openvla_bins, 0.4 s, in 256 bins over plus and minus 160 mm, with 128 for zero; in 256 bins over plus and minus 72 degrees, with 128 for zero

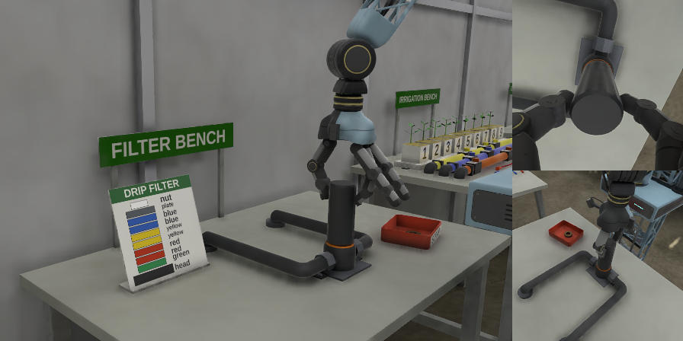R 184 47 1103, -2 98 22, 83 14 -54, 51, tips 0 -39 176, 30 122 159, 0 35 178, -30 123 159. Camera 448, 1 -98 -21

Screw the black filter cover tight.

128 128 128 127 192 142 58 128 141 123 128 121 133 128 112 119 128 119 134
